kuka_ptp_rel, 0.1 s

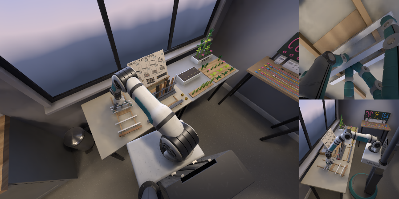R joints -18 71 76 0 32 17, 633 186 53, 1 0 -100, 100 2 1, 9, tips 0 -13 147, 89 -29 145, 7 10 147, -7 10 146, -89 -29 145. Torso joints 861. Base. Camera 8 160 1015, 50 -23 -83, -41 -91 0

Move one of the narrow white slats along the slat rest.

PTP_REL {A1 -0.67, A2 -1.38, A3 3.71, A4 0.02, A5 -2.33, A6 0.64}
GRIP(0.0)
